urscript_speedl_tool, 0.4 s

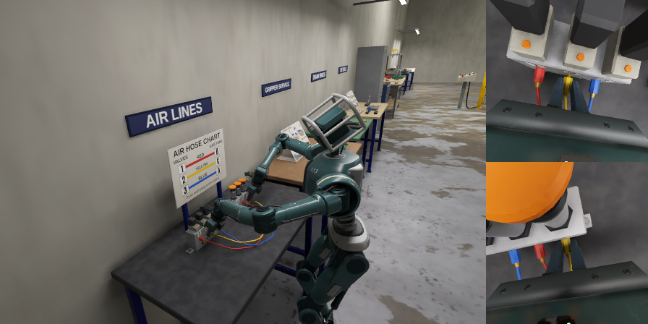R -2 804 1440, -34 92 22, 53 -1 85, 15. L -207 803 1106, -39 89 24, 54 0 84, 15. Base. Camera 1726, -2 36 93, 100 5 0

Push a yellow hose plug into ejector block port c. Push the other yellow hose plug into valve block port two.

speedl(in_tool([0.000, -0.001, -0.004, -0.01, 0.00, -0.01]), a=5) # right
rq_move(168) # right
speedl(in_tool([-0.018, 0.000, -0.009, 0.00, 0.00, 0.00]), a=5) # left
rq_move(255) # left
set_base([-0.001, 0.000, 0.000])
